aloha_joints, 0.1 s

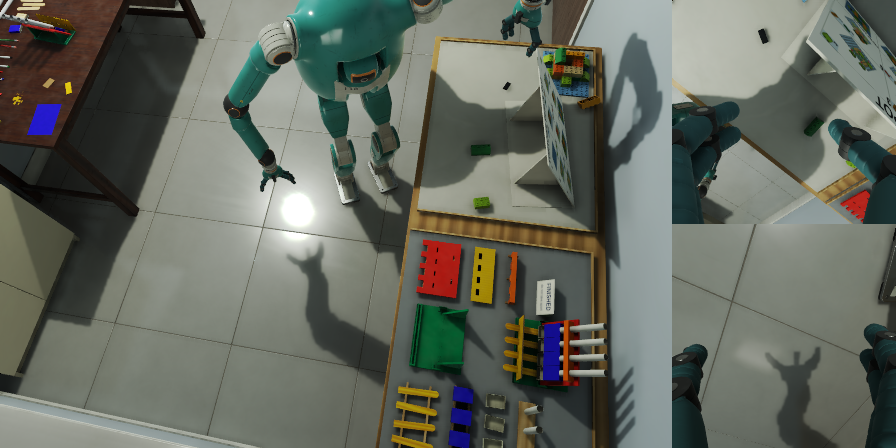R joints 8 44 -59 59 -150 17 132, 72 -418 339, 0 -1 -100, 1 100 -1, 126, tips 0 -75 146, 12 74 147, -12 74 147. L joints 90 128 -49 117 -58 100 36, 304 448 1100, 1 0 -100, 96 27 1, 74, tips 0 47 145, 12 -45 147, -12 -45 147. Torso joints 425. Base. Camera 1244 -280 2304, -42 3 -91, 28 95 -10
[1.568, 2.230, -0.857, 2.038, -1.011, 1.751, 0.636, 0.59, 0.000, 0.047, 0.145, 0.012, -0.045, 0.147, -0.012, -0.045, 0.147, 0.142, 0.764, -1.027, 1.027, -2.620, 0.304, 2.296, 1.00, 0.000, -0.075, 0.146, 0.012, 0.074, 0.147, -0.012, 0.074, 0.147, 0.425, 0.000, 0.000, 0.000]

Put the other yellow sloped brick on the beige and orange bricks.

[1.635, 2.294, -1.022, 1.948, -1.067, 1.744, 0.081, 0.59, 0.000, 0.047, 0.146, 0.012, -0.045, 0.147, -0.012, -0.045, 0.147, 0.144, 0.763, -1.030, 1.023, -2.617, 0.303, 2.294, 1.00, 0.000, -0.075, 0.146, 0.012, 0.074, 0.147, -0.012, 0.074, 0.147, 0.426, 0.000, 0.000, 0.000]
